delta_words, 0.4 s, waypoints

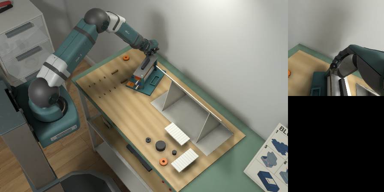R -3 1324 1351, -14 96 22, 85 0 53, 15, tips 9 32 123, 20 62 124, 4 61 124. Base. Camera 1467, -2 78 62, 100 2 0

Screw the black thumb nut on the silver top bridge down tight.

R left 1 down 2 away 2 tipaway 0 close 13t500499500i500501500m500501500 B500500500
